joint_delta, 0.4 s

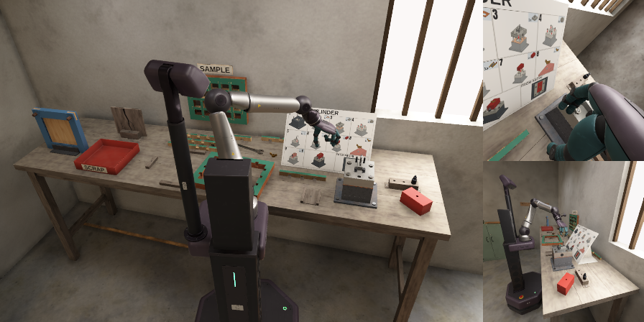R joints -28 29 -88 103 22 41 14, 390 -341 211, 1 0 -100, 23 -97 0, 54, tips 15 14 125, 24 82 125, 6 84 125, -10 40 66, -21 39 59. Torso joints 594. Base. Camera -972 -184 1055, 81 13 -57, 12 -99 -5

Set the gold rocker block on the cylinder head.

R234548372597505505561503t500497500i500501500m500499500r500500500l500500501 B500500500
